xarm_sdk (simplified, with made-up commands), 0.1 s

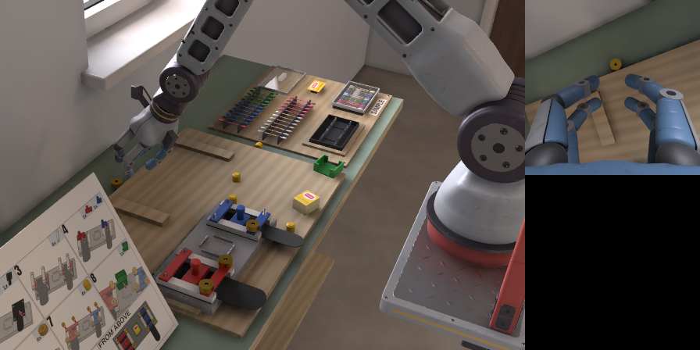R 930 -27 96, 47 -2 -88, -31 -94 -14, 33, tips 18 -25 146, 18 25 147, -18 25 146, -18 -25 147. Camera 245 1003 899, 30 -77 -56, -91 -40 6
arm.set_servo_cartesian([929.5, -26.6, 95.5, -170.8, -26.4, -22.2])
arm.set_gripper_position(224)
arm.move_thumb(17.9, -24.6, 146.4)
arm.move_index(18.4, 24.6, 146.6)
arm.move_middle(-18.4, 25.3, 146.4)
arm.move_ring(-18.4, -25.1, 147.0)

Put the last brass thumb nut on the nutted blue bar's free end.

arm.set_servo_cartesian([982.5, -37.6, 82.1, -176.0, -33.1, -10.2])
arm.move_thumb(17.9, -24.8, 146.3)
arm.move_index(18.4, 24.8, 146.7)
arm.move_middle(-18.4, 25.5, 147.1)
arm.move_ring(-18.4, -25.4, 147.1)
